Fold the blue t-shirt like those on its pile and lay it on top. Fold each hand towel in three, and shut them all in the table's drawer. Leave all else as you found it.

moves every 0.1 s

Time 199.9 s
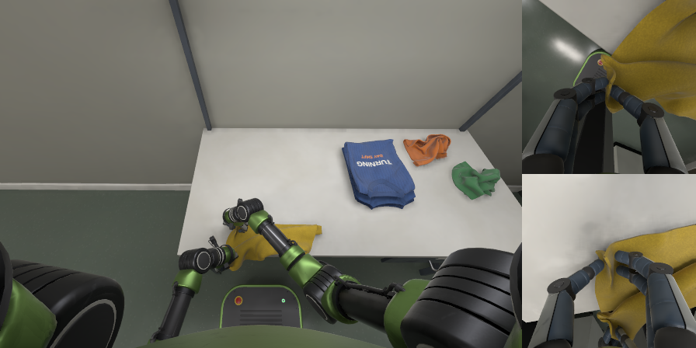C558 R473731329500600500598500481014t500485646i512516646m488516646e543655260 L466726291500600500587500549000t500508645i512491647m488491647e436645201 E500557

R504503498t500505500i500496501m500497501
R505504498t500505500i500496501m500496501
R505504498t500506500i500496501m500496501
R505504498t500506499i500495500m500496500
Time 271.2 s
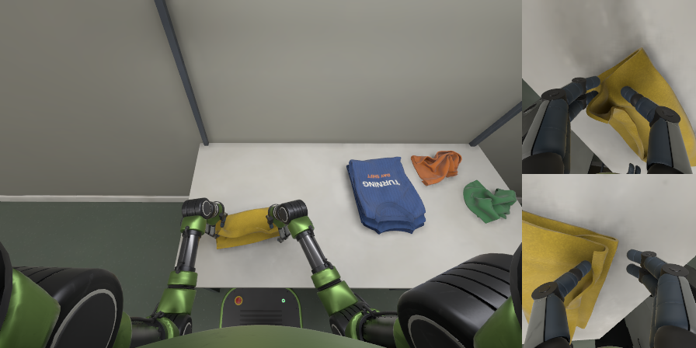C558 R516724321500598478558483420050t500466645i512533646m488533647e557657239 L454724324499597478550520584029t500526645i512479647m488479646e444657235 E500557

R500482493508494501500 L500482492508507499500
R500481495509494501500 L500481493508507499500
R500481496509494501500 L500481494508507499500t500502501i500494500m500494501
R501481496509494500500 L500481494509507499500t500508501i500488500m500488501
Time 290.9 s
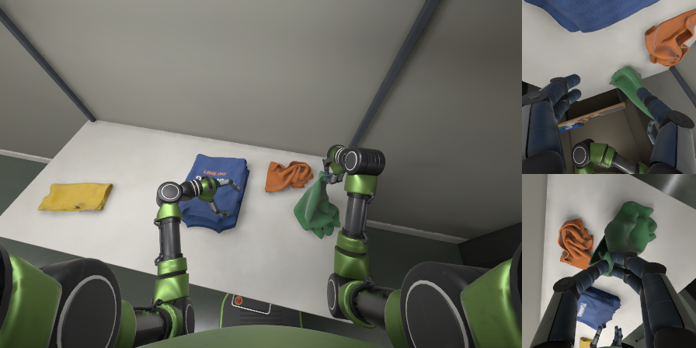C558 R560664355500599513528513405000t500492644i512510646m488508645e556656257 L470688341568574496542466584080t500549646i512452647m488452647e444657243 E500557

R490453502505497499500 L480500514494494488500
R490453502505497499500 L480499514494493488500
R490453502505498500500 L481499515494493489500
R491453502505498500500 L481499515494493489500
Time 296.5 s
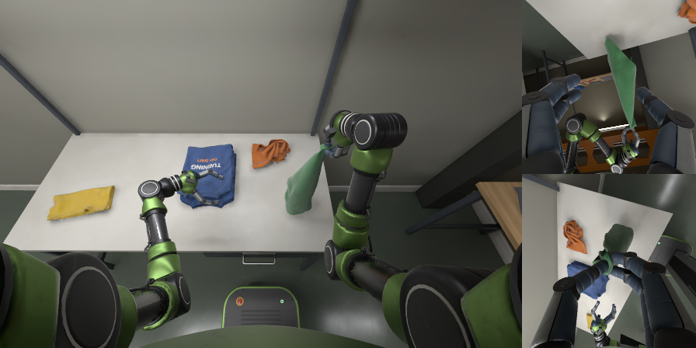C558 R553630357500597526534524409000t500492645i512509646m488508645e556651277 L457688352587550499518471594080t500549646i512452647m488452647e439656255 E500557

hold
hold
hold
hold
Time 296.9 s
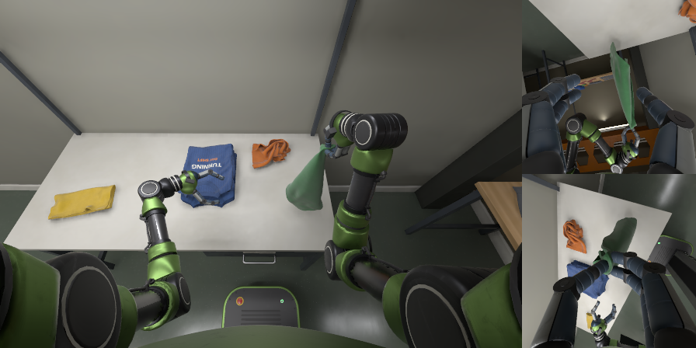C558 R554630358500597526534525409000t500492645i512509646m488508645e557651279 L457687353587550500517470594080t500549646i512452647m488452647e439656257 E500557

hold
hold
hold
hold
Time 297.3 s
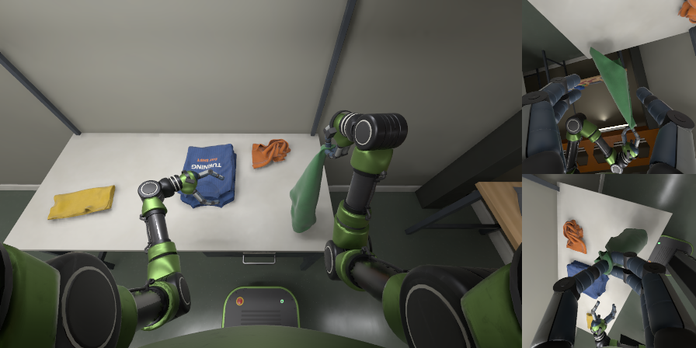C558 R554630357500597526534524409000t500492645i512509646m488508645e556651278 L457688352587550500518470594080t500549646i512452647m488452647e439656256 E500557

R500499498
hold
hold
hold
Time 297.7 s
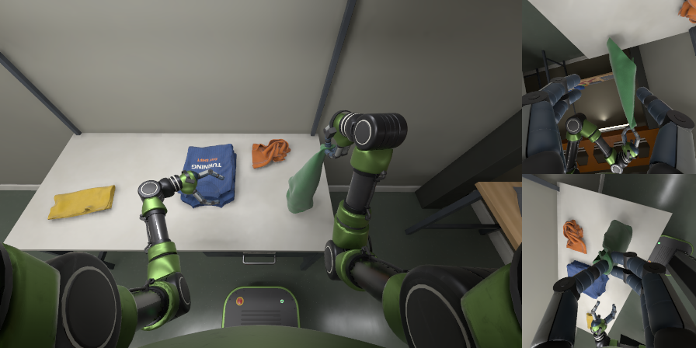C558 R554630358500597526534524409000t500492645i512509646m488508645e556651278 L457688352587550500517470594080t500549646i512452647m488452647e439656257 E500557

hold
hold
hold
hold
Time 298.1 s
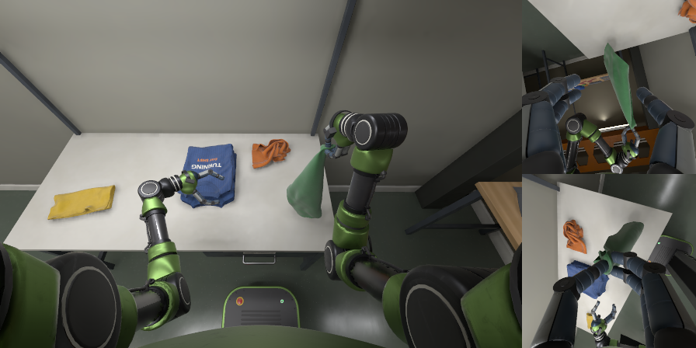C558 R554630358500597526534525409000t500492645i512509646m488508645e556651278 L457687352587550500518470594080t500549646i512452647m488452647e439656256 E500557

hold
hold
hold
hold
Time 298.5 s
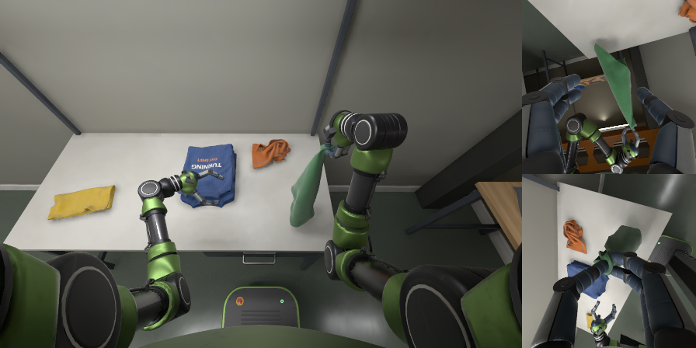C558 R554630358500597526534524409000t500492645i512509646m488508645e556651278 L457688352587550500518470594080t500549646i512452647m488452647e439656256 E500557

hold
hold
hold
hold
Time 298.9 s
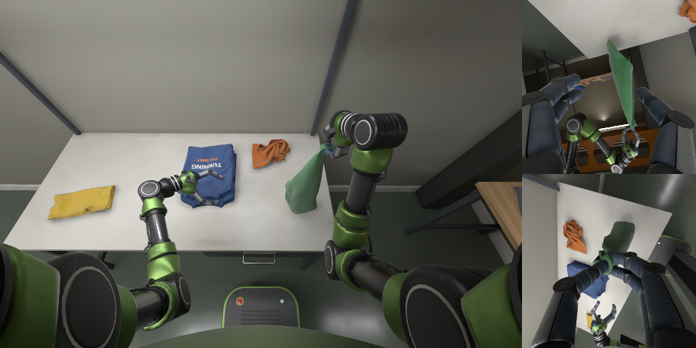C558 R554630358500597526534524409000t500492645i512509646m488508645e556651278 L457687352587550500518470594080t500549646i512452647m488452647e439656257 E500557

hold
hold
hold
hold
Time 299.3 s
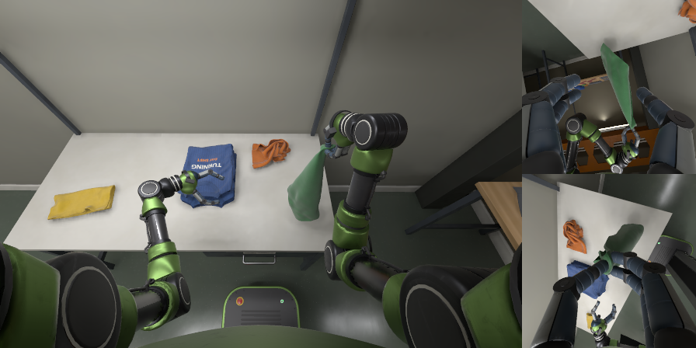C558 R554630358500597526534524409000t500492645i512509646m488508645e556651278 L457687352587550500518470594080t500549646i512452647m488452647e439656256 E500557

hold
hold
hold
hold
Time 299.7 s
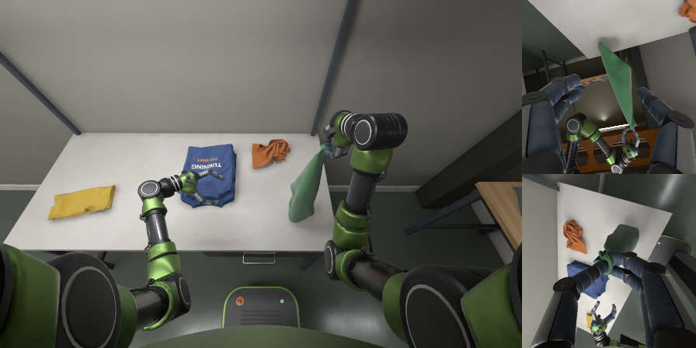C558 R554630358500597526534524409000t500492645i512509646m488508645e556651278 L457687352587550500518470594080t500549646i512452647m488452647e439656256 E500557

hold
hold
hold
hold
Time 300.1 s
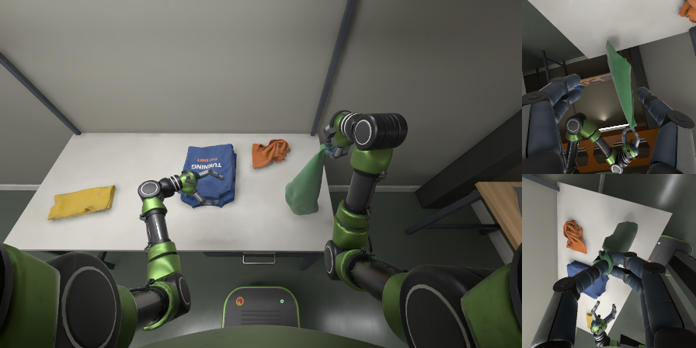C558 R554630358500597526534524409000t500492645i512509646m488508645e556651278 L457687352587550500518470594080t500549646i512452647m488452647e439656256 E500557

hold
hold
hold
hold
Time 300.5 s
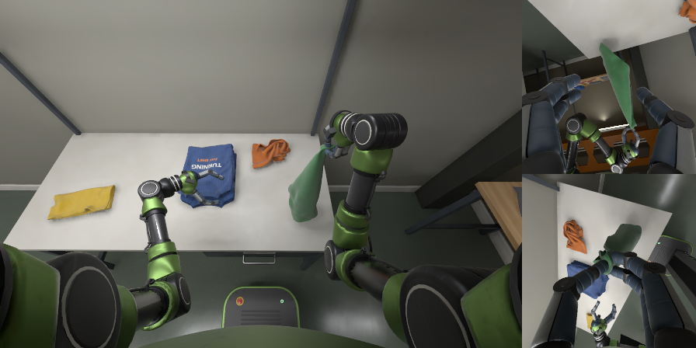C558 R554630358500597526534524409000t500492645i512509646m488508645e556651278 L457687352587550500518470594080t500549646i512452647m488452647e439656256 E500557

hold
hold
hold
hold
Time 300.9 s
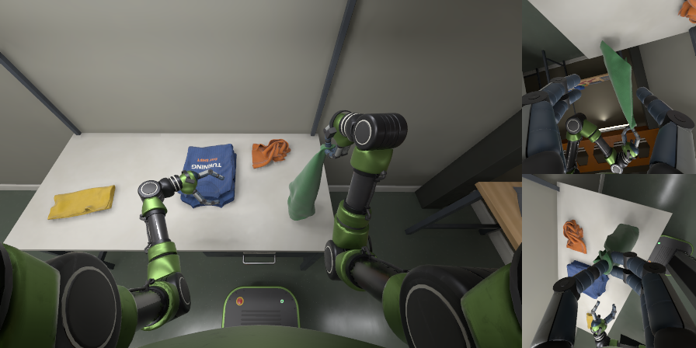C558 R554630358500597526534524409000t500492645i512509646m488508645e556651278 L457687352587550500518470594080t500549646i512452647m488452647e439656256 E500557

hold
hold
hold
hold
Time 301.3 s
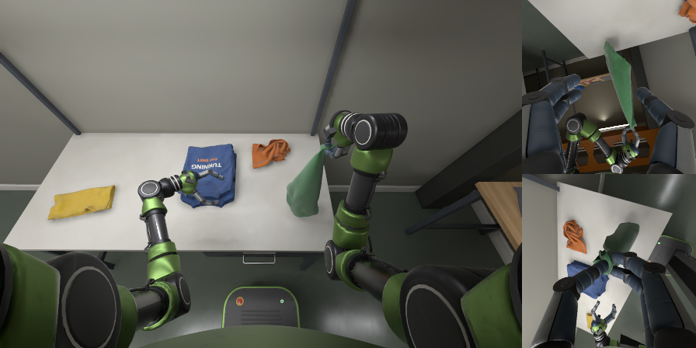C558 R554630358500597526534524409000t500492645i512509646m488508645e556651278 L457687352587550500518470594080t500549646i512452647m488452647e439656256 E500557

hold
hold
hold
hold
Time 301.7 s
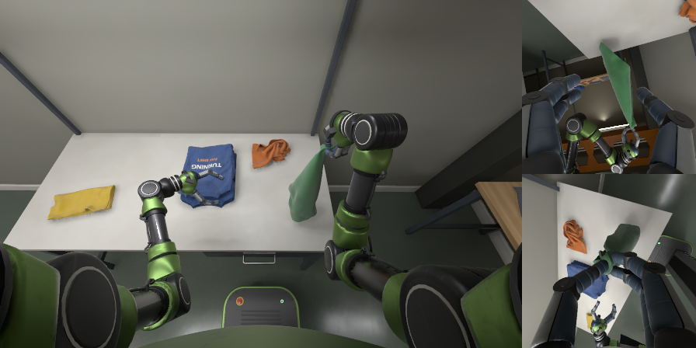C558 R554630358500597526534524409000t500492645i512509646m488508645e556651278 L457687352587550500518470594080t500549646i512452647m488452647e439656256 E500557

hold
hold
hold
hold
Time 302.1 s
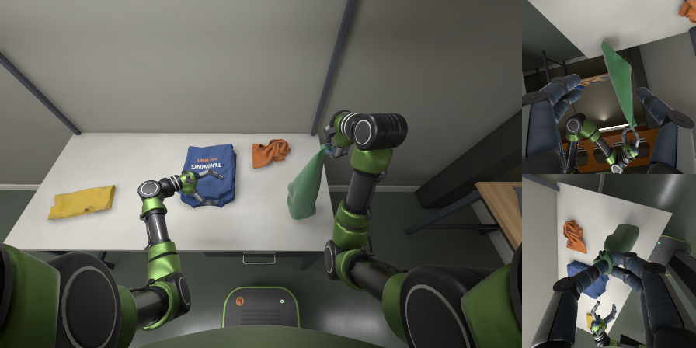C558 R554630358500597526534524409000t500492645i512509646m488508645e556651278 L457687352587550500518470594080t500549646i512452647m488452647e439656256 E500557

hold
hold
hold
hold
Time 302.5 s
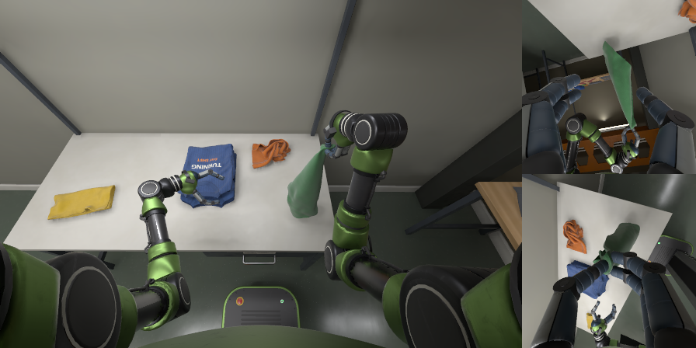C558 R554630358500597526534524409000t500492645i512509646m488508644e556651278 L457687352587550500518470594080t500549646i512452647m488452647e439656256 E500557

hold
hold
hold
hold
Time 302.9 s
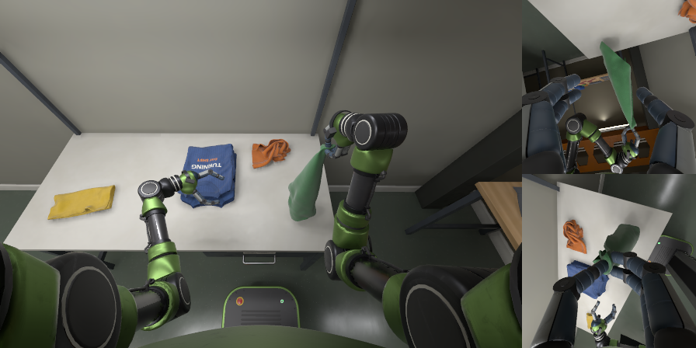C558 R554630358500597526534524409000t500492645i512509646m488508644e556651278 L457687352587550500518470594080t500549646i512452647m488452647e439656256 E500557

hold
hold
hold
hold
